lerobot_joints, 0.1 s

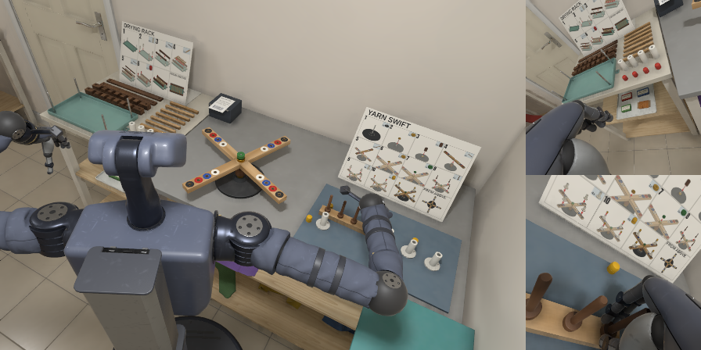R joints 92 115 -101 110 59 -53 49, 337 -640 47, 0 0 -100, 73 -68 0, 12, tips 15 32 124, 24 57 126, 6 61 125, -10 40 60, -21 40 54. L joints 80 98 -49 132 90 -82 37, 380 372 242, 0 0 -100, -100 0 0, 96, tips 15 12 123, 21 -106 124, 4 -106 125, -13 -107 122, -28 -104 102. Torso joints 618. Base. Camera -444 -218 1009, 72 -4 -69, 1 -100 7
{"right_j1.pos": 91.5, "right_j2.pos": 115.4, "right_j3.pos": -101.1, "right_j4.pos": 109.6, "right_j5.pos": 58.9, "right_j6.pos": -53.5, "right_j7.pos": 48.7, "right_grip.pos": 13, "right_thumb_x.pos": 14.6, "right_thumb_y.pos": 32.0, "right_thumb_z.pos": 124.0, "right_index_x.pos": 23.9, "right_index_y.pos": 57.0, "right_index_z.pos": 126.0, "right_middle_x.pos": 5.7, "right_middle_y.pos": 61.1, "right_middle_z.pos": 125.1, "right_ring_x.pos": -9.7, "right_ring_y.pos": 39.8, "right_ring_z.pos": 59.6, "right_little_x.pos": -21.1, "right_little_y.pos": 39.5, "right_little_z.pos": 53.9, "left_j1.pos": 79.8, "left_j2.pos": 97.8, "left_j3.pos": -48.7, "left_j4.pos": 132.3, "left_j5.pos": 90.4, "left_j6.pos": -82.0, "left_j7.pos": 36.7, "left_grip.pos": 100, "left_thumb_x.pos": 15.1, "left_thumb_y.pos": 12.0, "left_thumb_z.pos": 123.1, "left_index_x.pos": 21.1, "left_index_y.pos": -105.7, "left_index_z.pos": 124.2, "left_middle_x.pos": 4.0, "left_middle_y.pos": -106.2, "left_middle_z.pos": 125.3, "left_ring_x.pos": -12.5, "left_ring_y.pos": -106.9, "left_ring_z.pos": 121.5, "left_little_x.pos": -28.1, "left_little_y.pos": -104.4, "left_little_z.pos": 102.2, "t1.pos": 617.8, "forward.pos": 0.0, "left.pos": 0.0, "turn_left.pos": 0.0}

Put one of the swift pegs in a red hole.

{"right_j1.pos": 91.3, "right_j2.pos": 116.0, "right_j3.pos": -96.6, "right_j4.pos": 110.3, "right_j5.pos": 61.7, "right_j6.pos": -57.0, "right_j7.pos": 46.3, "right_grip.pos": 0, "right_thumb_x.pos": 17.7, "right_thumb_y.pos": 53.2, "right_thumb_z.pos": 116.3, "right_index_x.pos": 21.3, "right_index_y.pos": 45.6, "right_index_z.pos": 121.9, "right_middle_x.pos": 5.9, "right_middle_y.pos": 51.0, "right_middle_z.pos": 121.1, "right_ring_x.pos": -9.7, "right_ring_y.pos": 39.9, "right_ring_z.pos": 58.2, "right_little_x.pos": -21.1, "right_little_y.pos": 40.5, "right_little_z.pos": 51.9, "left_j1.pos": 79.8, "left_j2.pos": 97.9, "left_j3.pos": -48.7, "left_j4.pos": 132.3, "left_j5.pos": 90.5, "left_j6.pos": -81.9, "left_j7.pos": 36.6, "left_grip.pos": 100, "left_thumb_x.pos": 15.1, "left_thumb_y.pos": 12.0, "left_thumb_z.pos": 123.1, "left_index_x.pos": 21.1, "left_index_y.pos": -105.7, "left_index_z.pos": 124.2, "left_middle_x.pos": 4.0, "left_middle_y.pos": -106.2, "left_middle_z.pos": 125.3, "left_ring_x.pos": -12.5, "left_ring_y.pos": -106.9, "left_ring_z.pos": 121.5, "left_little_x.pos": -28.1, "left_little_y.pos": -104.4, "left_little_z.pos": 102.2, "t1.pos": 617.8, "forward.pos": 0.0, "left.pos": 0.1, "turn_left.pos": 0.0}
